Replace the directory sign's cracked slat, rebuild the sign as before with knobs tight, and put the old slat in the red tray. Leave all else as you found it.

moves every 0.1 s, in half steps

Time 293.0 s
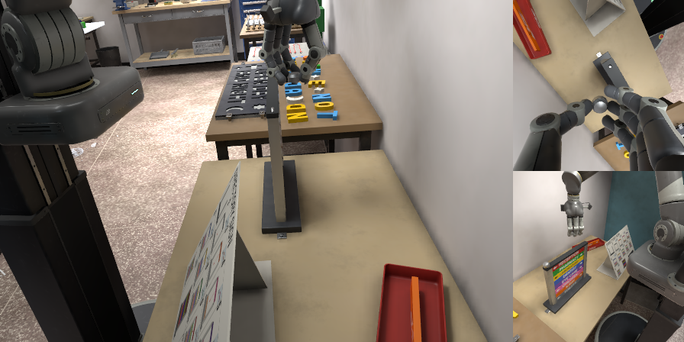C528 R514556467501600500417501556024t500478675i530518676m500525679r470518677e440440425

R437502458500422502500e446484466
R441512460500430502500e456490471
R452522469500442502500
R473538484500466502500
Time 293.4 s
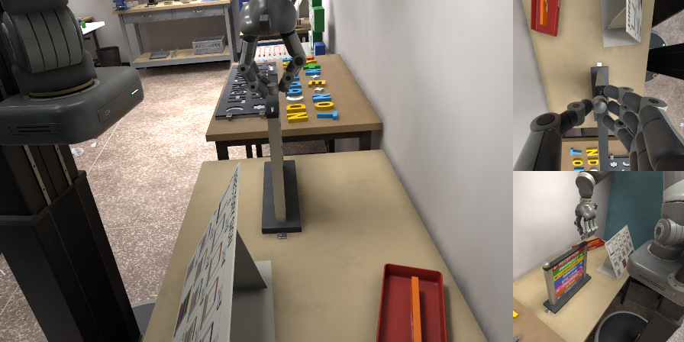C528 R502560459500600500401500510024t500478676i530518676m500525679r470518677e429437419

R492546495
R500530498
R500508500500500500500
hold
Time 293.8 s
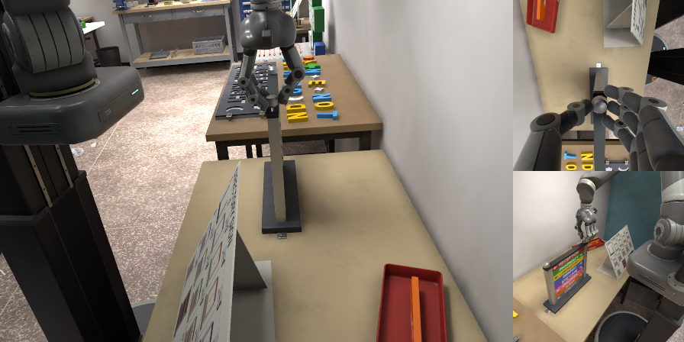C528 R502565459500600500400500508024t500478676i530518676m500525679r470518677e433439417

hold
hold
hold
R500502502
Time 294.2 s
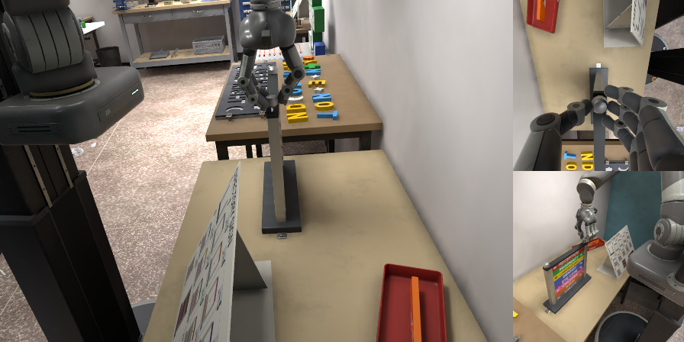C528 R502565459500600500400500509024t500478676i530518676m500525679r470518677e432439417

R500504502
R502506502
R500508500
R500508500
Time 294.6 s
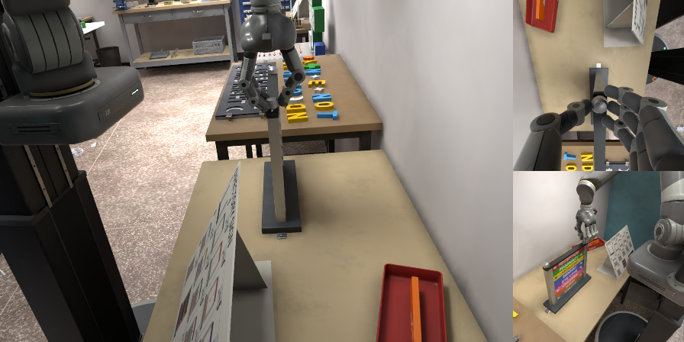C528 R502567459500600500400500509024t500478676i530518676m500525679r470518677e434440417

R500508500
hold
hold
R500504500500546500500
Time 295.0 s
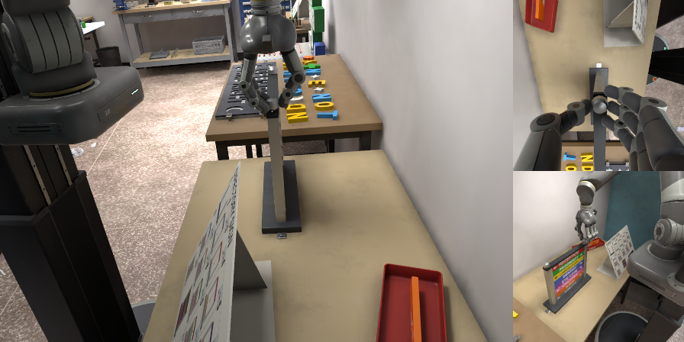C528 R502567459500600500401500513024t500477676i530518676m500525678r470518677e434440416

R500502498500594500500
R498502498498608500500
R498502498500610500500
R498502498500610500500
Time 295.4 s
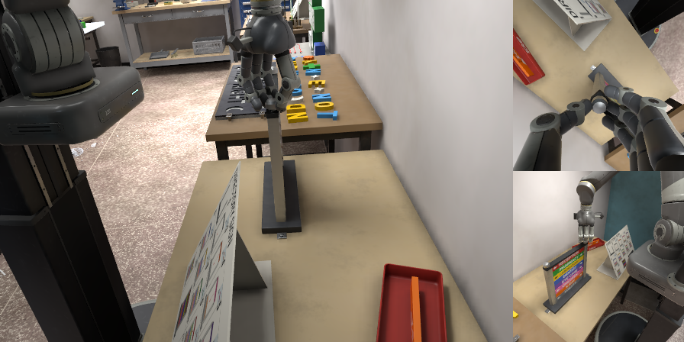C528 R502567458500600500442500582024t500477676i530518676m500524678r470518677e432437424

R496502498500610500500
R496502500500610500500
R496502500500608500500
R496500500500606500500
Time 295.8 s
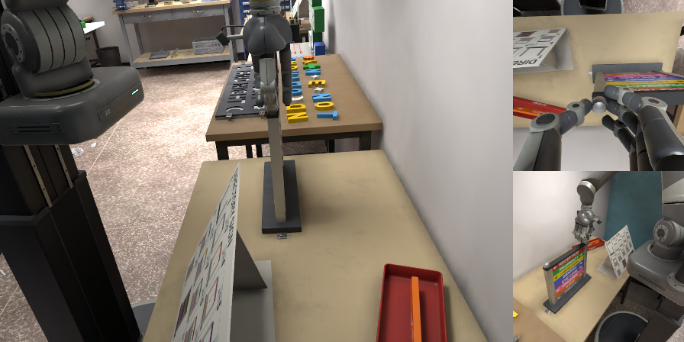C528 R502567458500600500521500598024t500477676i530518676m500524678r470518677e431434432

R496500502500604500500
R496502502500604500500
R496502502500604500500
R496500504500604500500e497496514
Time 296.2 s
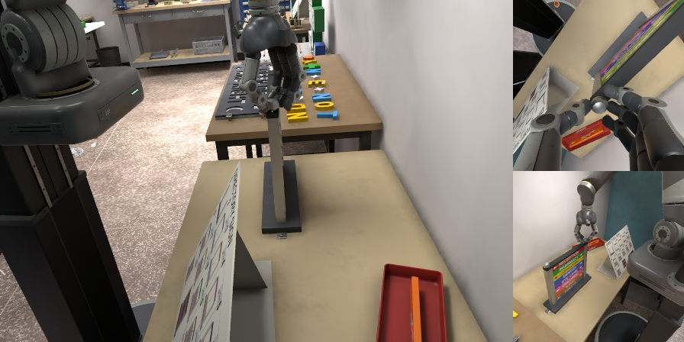C528 R501567458500600500585500553024t500477676i530518676m500524678r470518677e430433438

R496500504500604500500
R498500504502604500500
R498500506502604500500
R498500506500604500500
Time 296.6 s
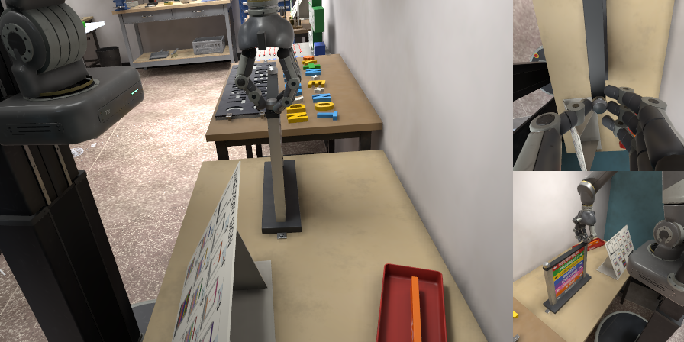C528 R501567458500600500597500476024t500477676i530518676m500524678r470518677e429432441

R500500504500604500500
R500500504500604500500
R502500504500604500500
R502500504500604500500
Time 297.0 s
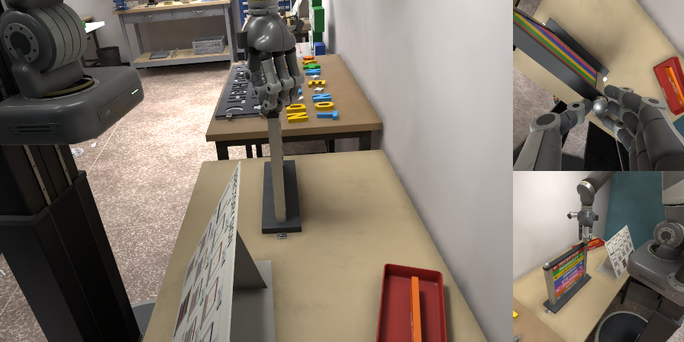C528 R501567459500600500551500414024t500477676i530518676m500524678r470518677e429432445

R502500504500604500500t500508498i500498500m500489497r500499500
R502500502500604500500
R502500502500604500500
R502500500500602500500
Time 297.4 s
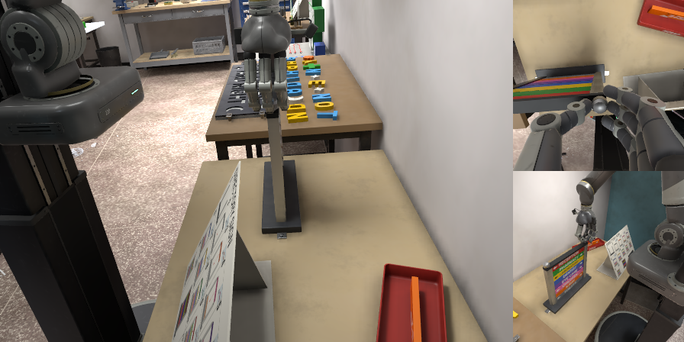C528 R501567459499600500474500404024t500477676i530516676m500525678r470517677e429432448

R502498500500602498500
R502500500500596498500t500505498m500492498
R502500500500568500500t500502499m500498499
R500500498500536500500t500499500i500501500m500501500r500501500
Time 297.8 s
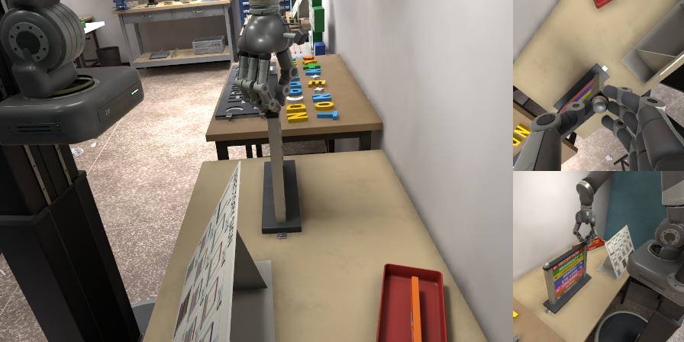C528 R501567459500600500423500436026t500477676i530516676m500525679r470517677e429431451

R500500498500514500500t500498500i500503500m500502500r500503500
Rt500497500i500504500m500503500r500504500
Rt500495500i500506500m500505500r500506500
Rt500492500i500510501m500506500r500509501
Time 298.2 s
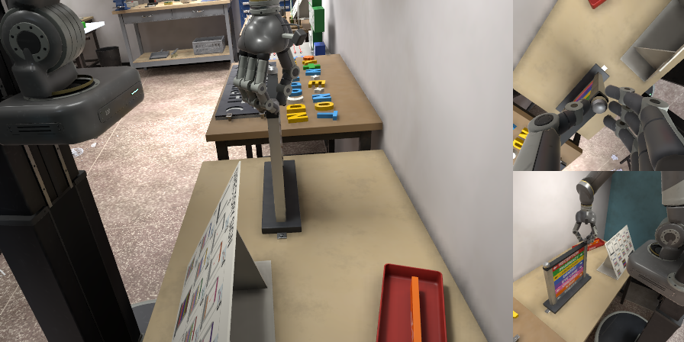C528 R501567459500600500421500439033t500473676i530520676m500529679r470522677e429431451

Rt500494499i500509501m500502499r500508501
Ri500507501r500506501
R500500500500490500500m500498500
R500498500500454500500i500502501m500499500e499500486
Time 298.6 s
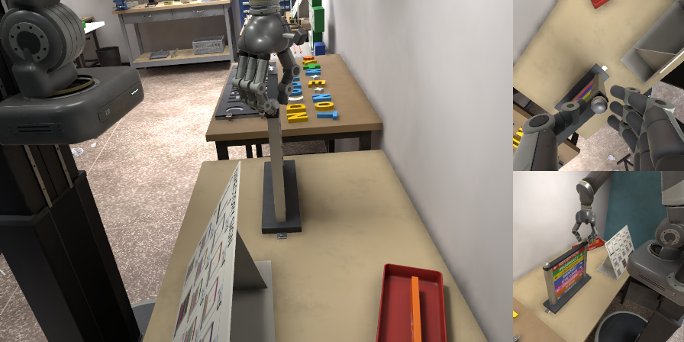C528 R501567459500600500423500436039t500468676i530528677m500530678r470528678e429431451

R500498500500418500500
R500498500500404500500
R500498500500402500500
R500496500500400500500
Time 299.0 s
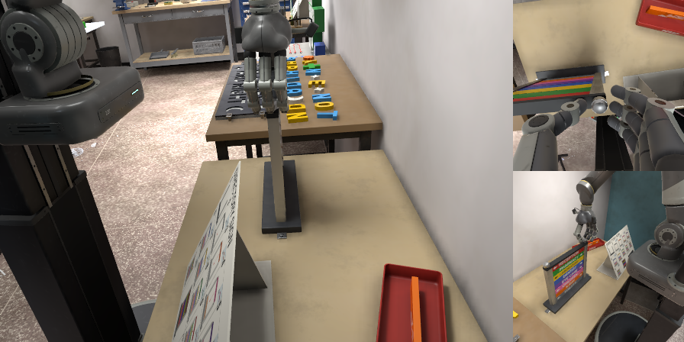C528 R501567459500600500490500400039t500468675i530529678m500530678r470529678e429432448

R500496500500402500500
R500498500500402500500
R498500500500402500500
R498500500500402500500
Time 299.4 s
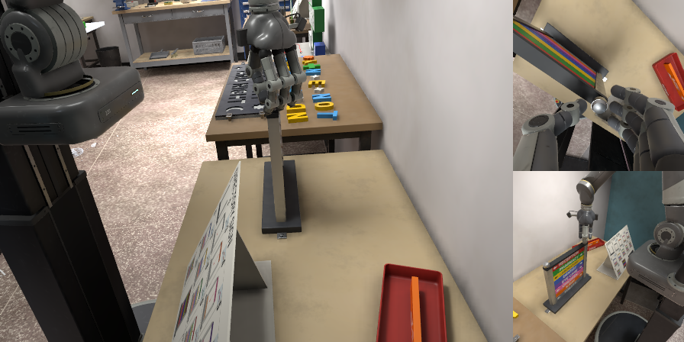C528 R501566459500600499562499421039t500468675i530529678m500530678r470529678e428431445

R500500500500402502500
R500500500500400502500
R500500498500398500500
R500500498500398500500e502502478
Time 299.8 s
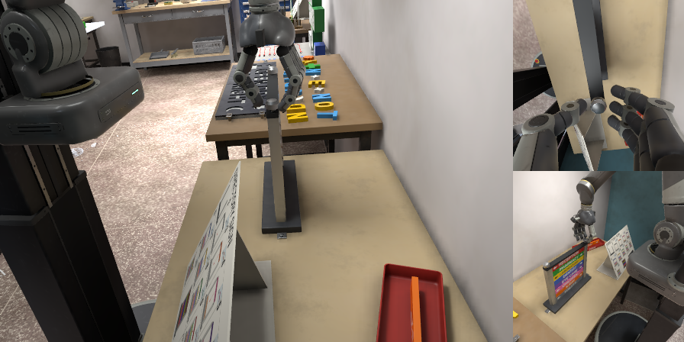C528 R501566459500600500599500487039t500468675i530529678m500530678r470529678e429432443

R500500500500398500500
R500500500500398500500
R500500500500398500500
R500500500500396502500
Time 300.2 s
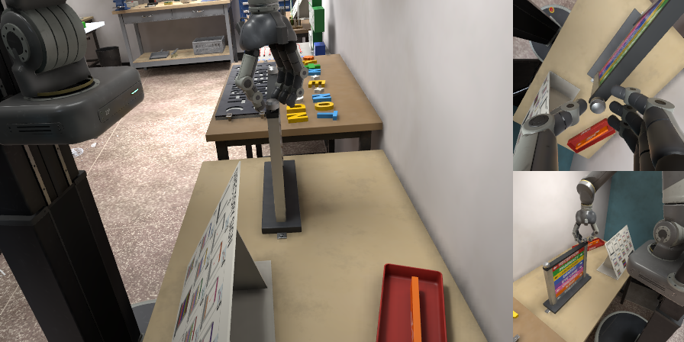C528 R501566459500600500579500562039t500468675i530529678m500530678r470529678e429432438

R500500498500396502500
R500500498500398500500
R500500500500396500500
R500500502500396500500e504508470
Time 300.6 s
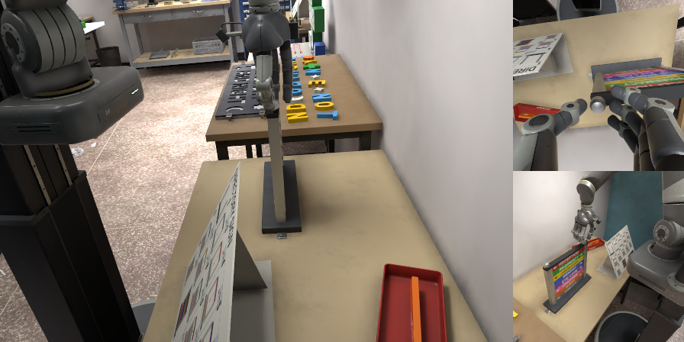C528 R501566459500600500510500599039t500468675i530529678m500530678r470529678e430433434

R500502500500396500500
R500502498500394500500i500499500
R500502500500392500500t500504500i500495500m500495500r500495500
R500502500500392500500
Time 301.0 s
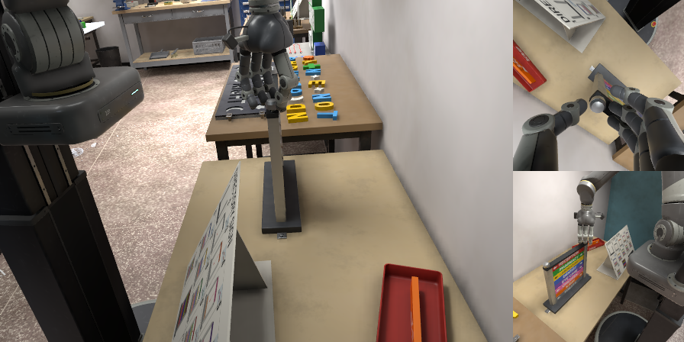C528 R501567459500600500434500575036t500469675i530527678m500528678r470527678e431436427

R500502500500392500500i500495500m500495500
R500502500500392500500t500504500i500496500m500496500r500496500
R500502500500422500500t500504500m500497500
R500502500500468500500
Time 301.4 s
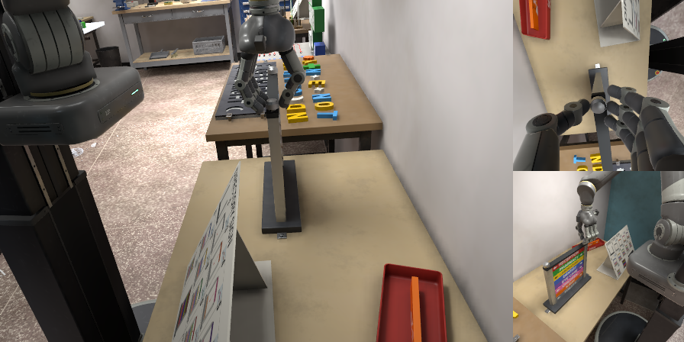C528 R501567459500600500402500518028t500473675i530523678m500524678r470523678e433438420

Rt500508498i500495499m500495499r500496499
R500500500500500500500t500519493i500490497m500489497r500491497
Rt500525489i500486495m500485495r500487495
R498500500t500520492i500492497m500487496r500492497
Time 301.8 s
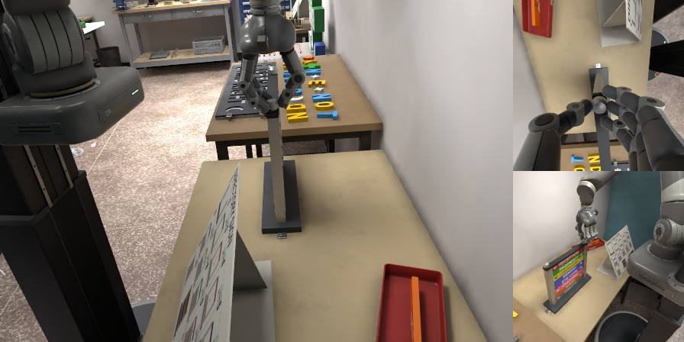C528 R502567459500600500402500517024t500477675i530514676m500524678r470515675e433439419

R496500500500530500500t500515494m500487496r500497499
R494500500500574500500t500509497i500502501m500489497r500502502
R494500502500602500500t500506499i500504502m500491498r500504503
R494500502500610500500t500504499i500505502m500492498r500505502
